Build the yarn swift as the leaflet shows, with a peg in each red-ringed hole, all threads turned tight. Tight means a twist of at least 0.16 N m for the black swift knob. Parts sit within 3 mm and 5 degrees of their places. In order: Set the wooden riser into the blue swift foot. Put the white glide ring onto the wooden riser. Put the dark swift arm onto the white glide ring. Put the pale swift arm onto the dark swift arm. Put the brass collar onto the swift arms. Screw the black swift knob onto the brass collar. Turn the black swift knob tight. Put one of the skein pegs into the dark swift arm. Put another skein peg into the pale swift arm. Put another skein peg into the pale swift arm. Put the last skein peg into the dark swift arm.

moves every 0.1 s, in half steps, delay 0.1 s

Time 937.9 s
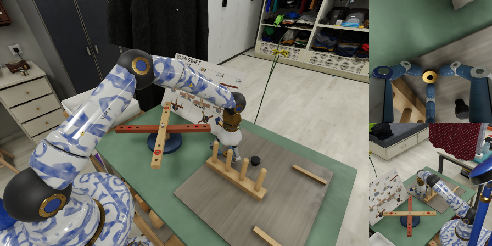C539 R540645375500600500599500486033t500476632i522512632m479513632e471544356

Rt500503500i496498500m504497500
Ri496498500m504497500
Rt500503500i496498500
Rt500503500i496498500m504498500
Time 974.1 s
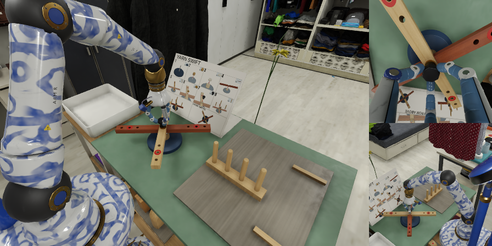C539 R474617399500600500470500595029t500478646i521510646m480512646e438511339

R500498503500608500500
R501500501500608500500
R501500501499608499500
R501498501499606499500
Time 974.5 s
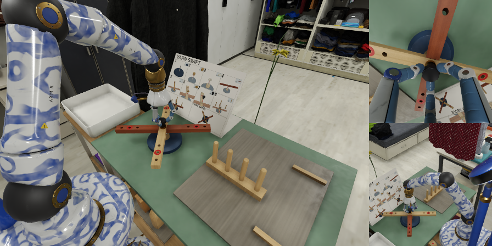C539 R473617399499600500548501587029t500478646i520511646m480511646e434512342

R501500501500606500500e473506513
R501500501501608499500
R501500501499610499500
R501500501499608499500
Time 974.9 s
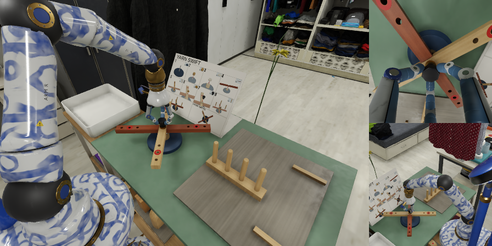C539 R473617399499600500597501525029t500478646i520511646m480511646e429514345

R501500501499608499500
R500500500500608500500i482493491m517490491
R501500499501608499500
R501500499499608499500e468514519
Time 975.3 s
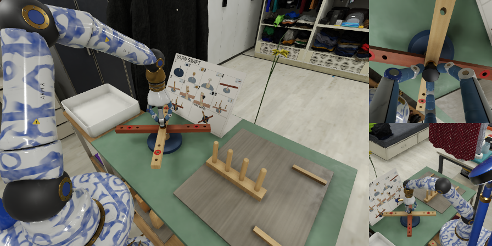C539 R474617399499600500585501447029t500478646i519511646m479511646e424515347

R500500500499606499500
R500500500499608499500
R501500499499608499500
R501500499499608499500
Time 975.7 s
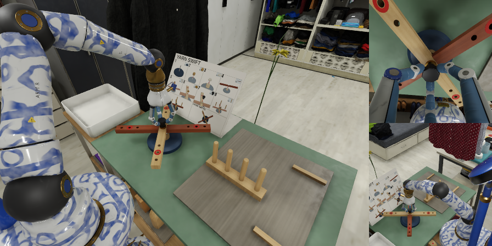C539 R474617399499600500530500405029t500478646i519511646m479511646e419518351

R499500499500606500500
R499500499500608500500e468528522
R499500499499608499500
R499500499499600499500
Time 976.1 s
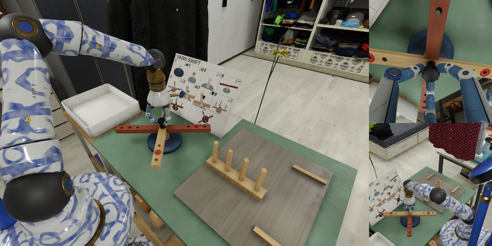C539 R474617399500600500443500418029t500478646i520511646m480511646e411525356

R499500499500562500500
R500500500500522500500
hold
hold
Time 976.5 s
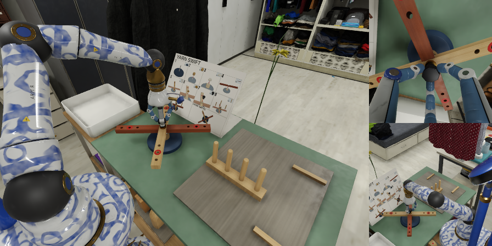C539 R474617399500600500423500436030t500478646i520512646m479511646e410527358

Rt500511496i486494494m513492494
Rt500504498i495498498m505497498
Rt500499500i501500500m499500500
R497500500499498501500t500499500i501501500m499501500
R499500499499490501500t500498500i501501500m499501500
R500500500500476500500t500498500i501501500m498501500
R500500500500444500500t500495500i503502500m496502500
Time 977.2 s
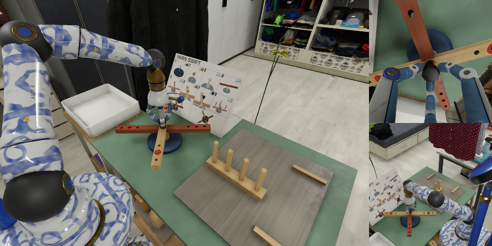C539 R474617399499600500427499432034t500475646i522513646m478512646e410526358

R500500500500412500500t500495500i504502500
R501498499501396501500m498502500
R501498499501394501500
R500498500501394501500e524480481
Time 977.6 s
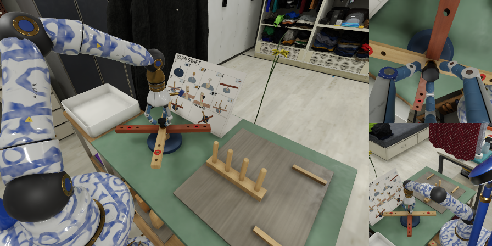C539 R474617399499600500483499401043t500470646i525515646m475514646e415522354

R500500500500392500500
R500500500500392500500
R500498500501394501500
R500498500501394501500
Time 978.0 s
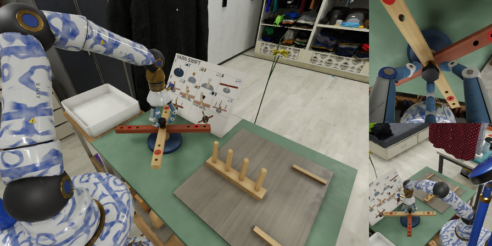C539 R474617399500600499559500420043t500470646i526515646m475515646e420518350

R500500500501394501500
R500500500501394501500
R500500500500392500500
R500498500500394500500e518492490
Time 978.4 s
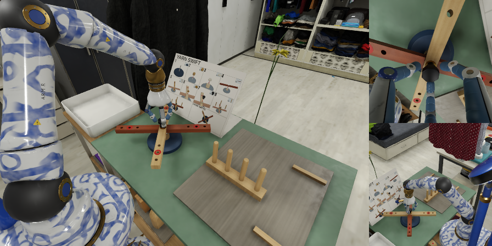C539 R473617399500600500600500497043t500470646i526515646m475515646e428514345

R501498501501394501500
R503500500501394501500
R501500499500394500500
R499500499499394501500
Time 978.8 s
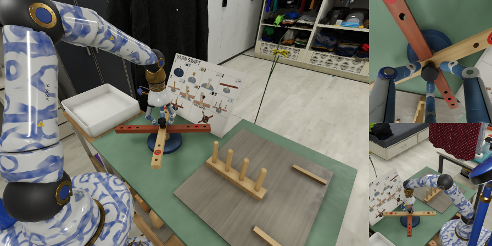C539 R474617399500600500572500570043t500470646i526515646m475515646e432512342

R500498500499392501500
R501498501501392501500
R500500500501394501500
R499500499500394500500e513498493
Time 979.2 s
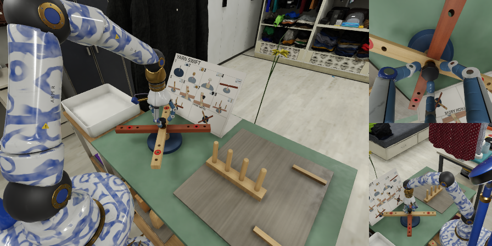C539 R474617399499600500509500600043t500470646i526515646m475515646e436512341

R500500500500394500500
R500500500500394500500
R501498499500394500500
R500498500500392500500
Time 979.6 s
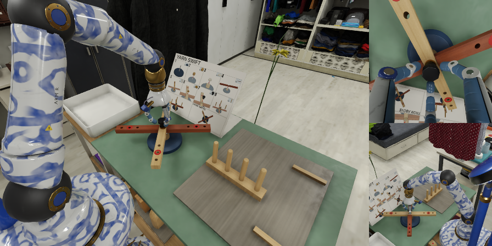C539 R474617399500600500428500569043t500470646i526515646m475515646e441511338

R500500500500392500500
R500500500499394501500
R500500500499394501500
R500500500501394501500e513500493
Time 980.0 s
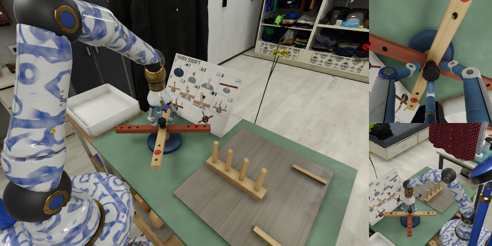C539 R474617399500600499400500506043t500470646i526515646m475515646e444511337

R500500500501394501500
R500498500500394500500
R500500500500400500500
R500500500500438500500
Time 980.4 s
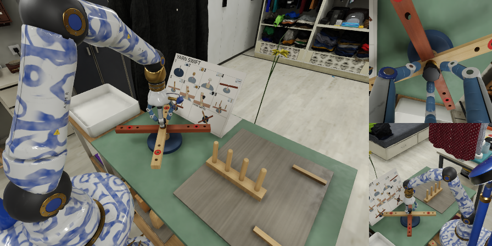C539 R474617399500600500426500433043t500470646i526515646m475515646e447511335

R500500500500478500500
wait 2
Rt500502500i498499500m501499500
Rt500505500i496498500m503498500
hold
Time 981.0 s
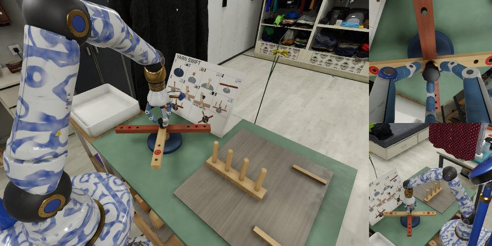C539 R474617399500600499440499420043t500470646i526515646m475515646e449511334

Rt500505500i496498500m503498500
Rt500505500i496498500m503498500
R500498500501502501500i496498500m503498500
R500498500500508500500t500505500i501500500m499500500
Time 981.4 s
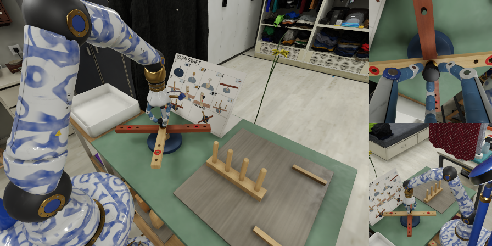C539 R474617399500600500439500420033t500477647i522513647m478513646e449511334

R500500500500520500500t500508497i489494495m510494496
R500500500500556500500t500516492i478488488m521488489
R500500497500592500500t500522487i469483480m528484482
R499500499500608500500t500521488i470484481m527485483
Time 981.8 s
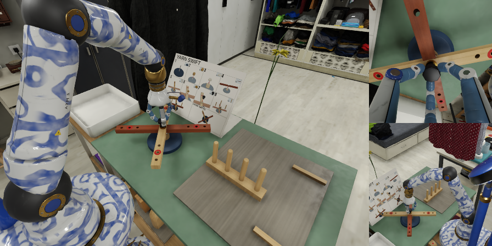C539 R474617399499600500418499442029t500479646i521511646m480511646e447511335

R499498499500610500500
R499498499499612499500m526486484
R497498500499612499500e476500513
R499498501500610500500
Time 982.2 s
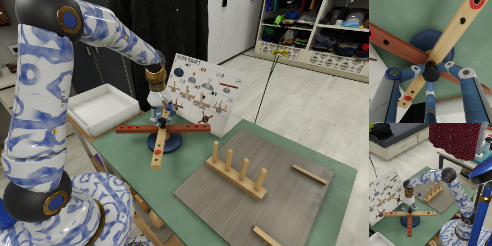C539 R474617399500600500401500511028t500479646i521511646m480511645e445511336

R499498501500610500500
R499498501500610500500
R499498501500612500500
R499498501499612499500i470486482
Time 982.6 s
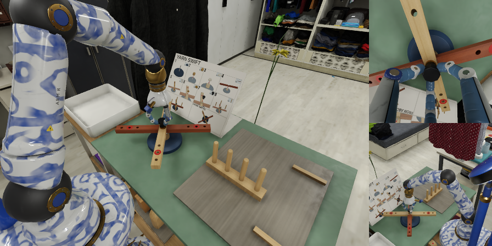C539 R474617399499600500450500587028t500479646i521510646m481511645e440511339

R499498501499610499500e473504513
R499498504501610499500
R500498503501612499500
R500498503499612499500
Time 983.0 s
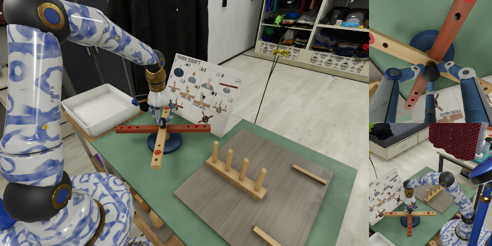C539 R474617398499600500530500595028t500479646i521510646m480510645e435512341

R500498503499612499500
R500498503500612500500
R501498501501610499500e473508516
R503500503499610499500
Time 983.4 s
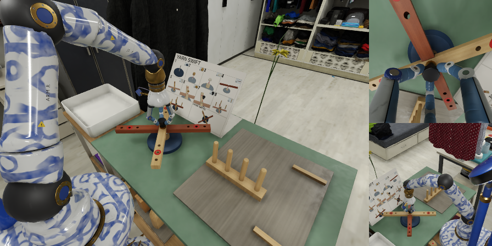C539 R473617399499600500587501550028t500479646i521511646m480510645e431513343

R503498503499612499500i470487482m526488484
R501498501499612499500
R501500501500612497500
R503500500500610497500
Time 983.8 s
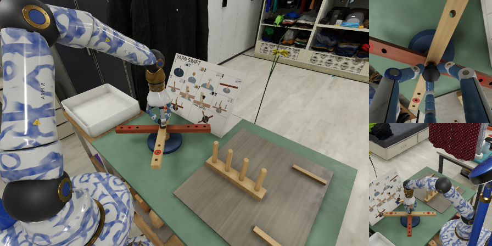C539 R473617399499600500595501470028t500479646i520511646m480510645e426515347

R503498500500610500500
R503498500500612500500e468520522
R501500499499612499500
R501500499499612499500
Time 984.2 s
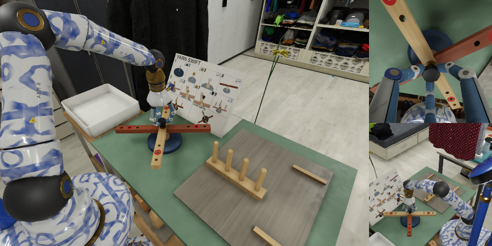C539 R473617399499600500532500405028t500479645i521511646m480511645e418519352

R503498497499604499500
R503498497500564500500
R501498496500524500500i467493482m522481485
R501498496i465495482m520478485
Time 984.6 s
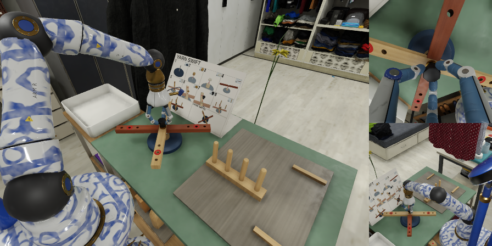C539 R473617399500600500473500404028t500480645i523506646m485517645e414522354

hold
R501498496499502501500t501520490i464497482m519476485
R501498496499514501500
R501498496500524500500t501520489i464498481m519476484
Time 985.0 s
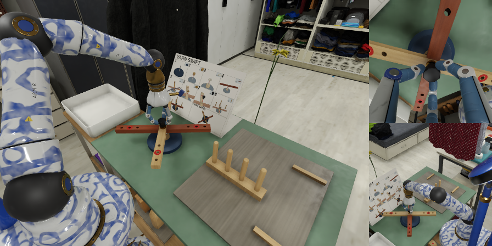C539 R474617399499600500471500404028t500480645i522507646m483516645e414522355

R500500497500518500500
Rt501520490i464500482m519473484
hold
Rt501520490i463502481m518471483
